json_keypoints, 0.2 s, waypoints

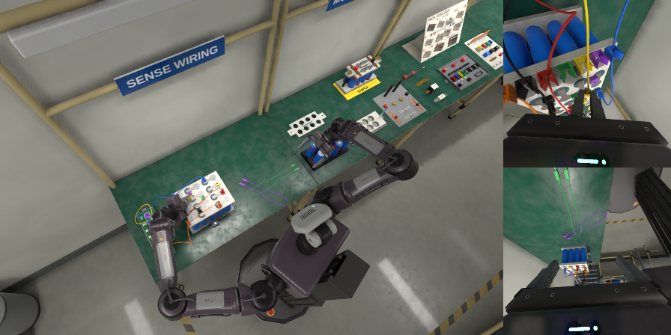R 269 -419 286, 23 63 -74, -94 34 0, 110. L 589 89 193, 11 -74 -66, 79 -33 51, 11. Base. Camera 139 322 1560, 21 -37 -91, -78 -62 7
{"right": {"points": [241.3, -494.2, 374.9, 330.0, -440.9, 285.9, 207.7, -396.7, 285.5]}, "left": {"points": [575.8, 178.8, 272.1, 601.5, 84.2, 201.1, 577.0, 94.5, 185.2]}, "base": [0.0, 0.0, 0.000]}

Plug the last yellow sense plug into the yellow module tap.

{"right": {"points": [240.6, -494.7, 374.9, 329.3, -441.5, 285.9, 207.1, -397.3, 285.4]}, "left": {"points": [551.5, 147.6, 292.0, 579.4, 62.1, 212.0, 566.5, 71.5, 199.9]}, "base": [0.1, 0.1, 0.000]}
